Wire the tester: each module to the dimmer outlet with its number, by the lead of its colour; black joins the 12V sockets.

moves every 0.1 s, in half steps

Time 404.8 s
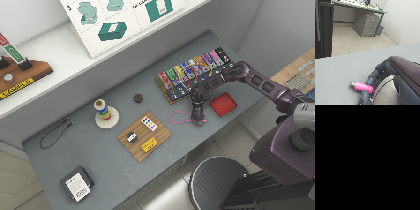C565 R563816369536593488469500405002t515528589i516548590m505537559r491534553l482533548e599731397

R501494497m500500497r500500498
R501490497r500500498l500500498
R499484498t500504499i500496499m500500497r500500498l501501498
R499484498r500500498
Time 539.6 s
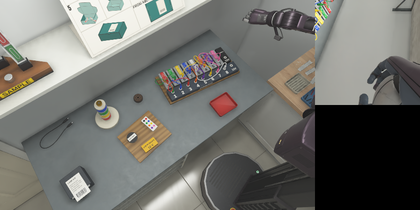C565 R611710459501565576400495505012t514522591i514557591m506536563r492534555l482533550e697692409

R570488556470554504500
R552496546473550504500
R531500528480538505500
R515502514487528505500
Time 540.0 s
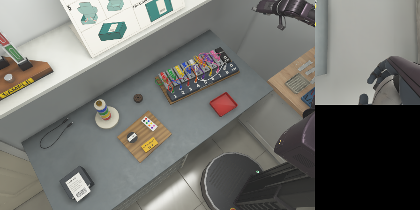C565 R625709469522580556409497540012t514522591i514557591m506536563r492534555l482533550e696690410

hold
R502500499498506501500
hold
hold
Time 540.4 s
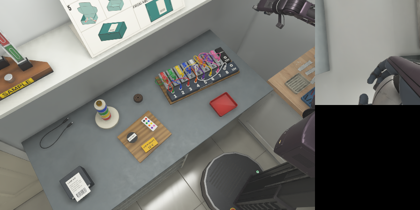C565 R626709470524581553411497546012t514522591i514557591m506536563r492534555l482533550e695690410

hold
B502502502
B507508507
B515518515
B524528523
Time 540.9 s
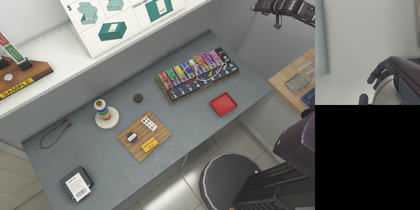C565 R621709469523582553411496545012t514522591i514557591m506536563r492534555l482533550e688690410

B532537531
B538544537
B542549541
B544552542
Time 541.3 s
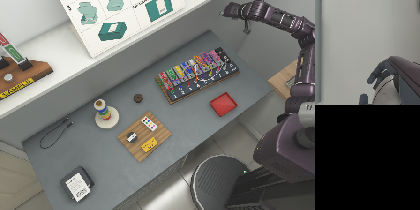C565 R580709461518581555407497536012t514522591i514557591m506536563r492534555l482533550e655690409

B544552543
B540549540
B537544537
B532537531
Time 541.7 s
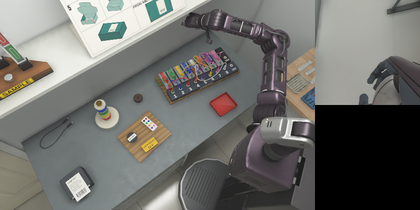C565 R535709446512581557403497525012t514522591i514557591m506536563r492534555l482533550e617690404

B525528524
B517520517
hold
B501502502
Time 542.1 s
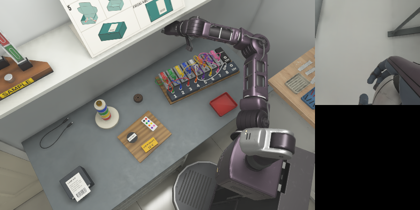C565 R516709438509581557402497520012t514522591i514557591m506536563r492534555l482533550e600690400

B500500500
B501501501
B503503502
B504504503
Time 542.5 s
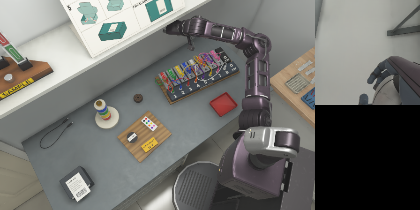C565 R517709438508582557402497519012t514522591i514557591m506536563r492534555l482533550e599690400

B505505504
B504505505
B505506505
B505506505
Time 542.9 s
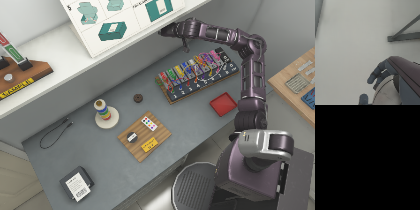C565 R512709436508581558402497518012t514522591i514557591m506536563r492534555l482533550e595690399

B506506505
B506507506
B507508507
B507508507
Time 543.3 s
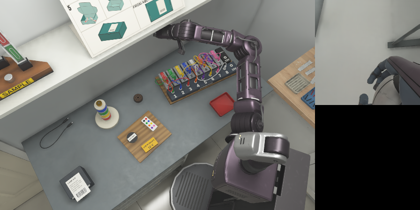C565 R506709433507581558401497516012t514522591i514557591m506536563r492534555l482533550e590690397

B508508507
B508508507
B508509507
B507509507
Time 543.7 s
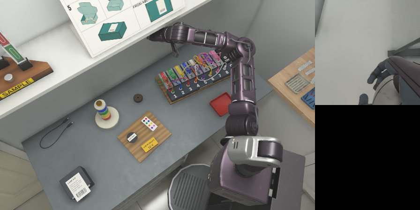C565 R499709430506581558401497515012t514522591i514557591m506536563r492534555l482533550e583690395

B507509507
B507508508
B508508507
B507508507
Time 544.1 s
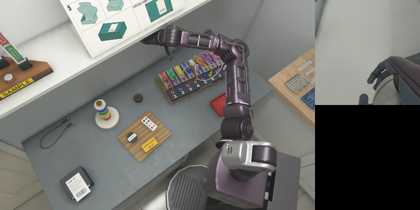C565 R491709425504581558401497512012t514522591i514557591m506536563r492534555l482533550e577690393

B507507506
B506507506
B506506505
B505506505
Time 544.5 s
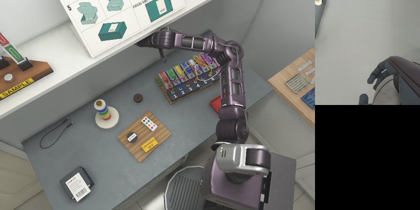C565 R485709422504581558401497511012t514522591i514557591m506536563r492534555l482533550e571690391

B505505505
B504505504
B503504503
B502503502
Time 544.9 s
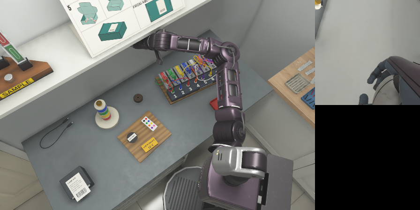C565 R482709420503581558401497510012t514522591i514557591m506536563r492534555l482533550e568690390

B502502502
hold
hold
B501500500
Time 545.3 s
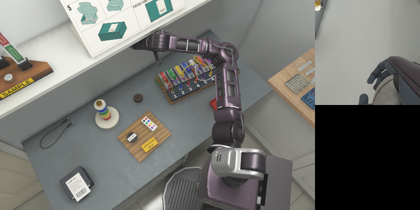C565 R480709419503581558400497509012t514522591i514557591m506536563r492534555l482533550e566690390

B501501501
B502502502
B502503502
B503503503
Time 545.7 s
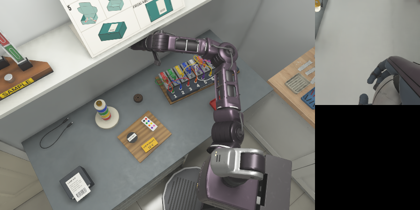C565 R479709418502581558400497509012t514522591i514557591m506536563r492534555l482533550e565690389

B503504503
B504504504
B504504503
B503504503
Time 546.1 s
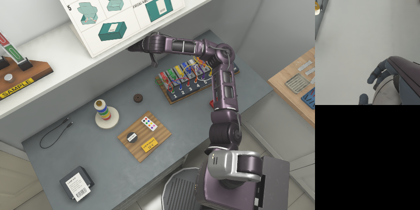C565 R476709416502581558400497508012t514522591i514557591m506536563r492534555l482533550e562690388

B503503503
B503503503
hold
B501502501
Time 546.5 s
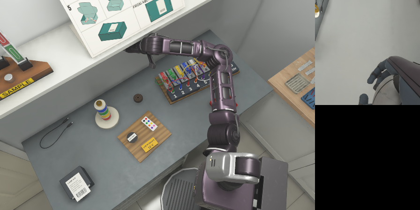C565 R474709415501581558400497507012t514522591i514557591m506536563r492534555l482533550e560690387

hold
hold
hold
hold
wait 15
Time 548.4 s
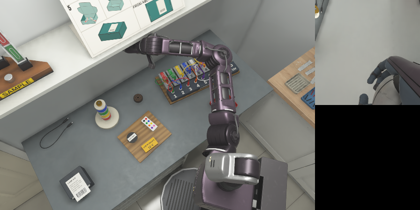C565 R473709414501581558400497507012t514522591i514557591m506536563r492534555l482533550e560690387

R504502491
R510508482
R524516465
R536520454
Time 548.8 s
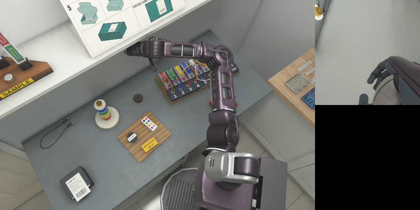C565 R476711411501581558400497507012t514522591i514557591m506536563r492534555l482533550e562691387

R552524451501500502500
R565526460505500504500
R584528477507500508500
R594526491510500508500
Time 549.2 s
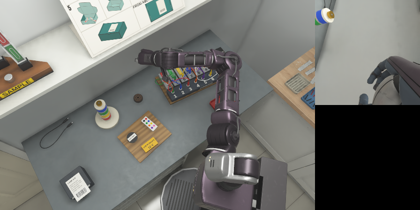C565 R489716405498579561400493507012t514522591i514557591m506536563r492534555l482533550e573701387

R603526498511500510500
R604526500511500510500
R605528501512500512500e610574443
R603526502511500510500e615558431
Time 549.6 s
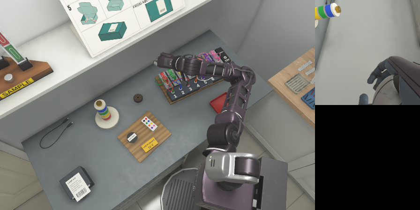C565 R508721405492574566401485506012t514522591i514557591m506536563r492534555l482533550e591717380

R603524502512502509500e609554420
R595520500511502510500e588562416
R570516501508500507500
R545512502505500504500
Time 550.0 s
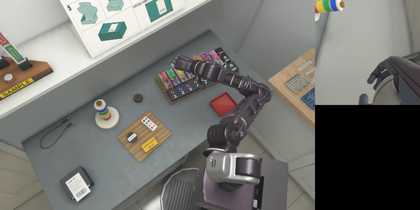C565 R525724406488569571402479505012t514522591i514557591m506536563r492534555l482533550e609728365

R519508501
hold
R496500498500500500500
hold
hold
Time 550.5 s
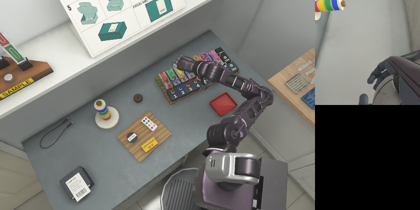C565 R526725406488569571403478505012t514522591i514557591m506536563r492534555l482533550e611729362

hold
hold
R495500499
hold
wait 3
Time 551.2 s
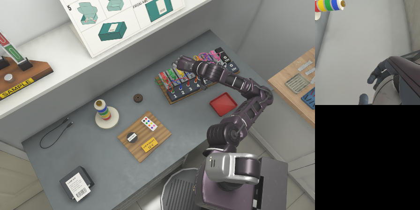C565 R526725406488569571403478505012t514522591i514557591m506536563r492534555l482533550e611729362

B504504504
B510512510
B518522518
B526530525
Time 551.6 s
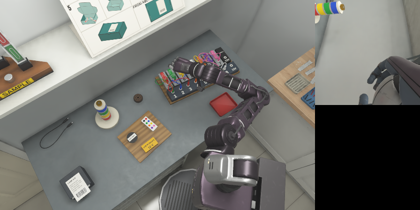C565 R519725403486569571403478503012t514522591i514557591m506536563r492534555l482533550e604729360

B532538531
B537544537
B540549541
B543552544
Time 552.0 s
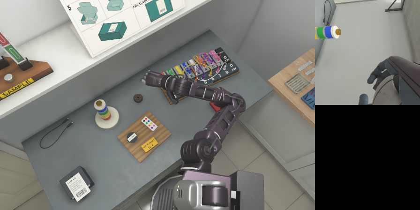C565 R486725384479569569403478493012t514522591i514557591m506536563r492534555l482533550e576729351

B544554544
B545554544
B543553544
B540549541
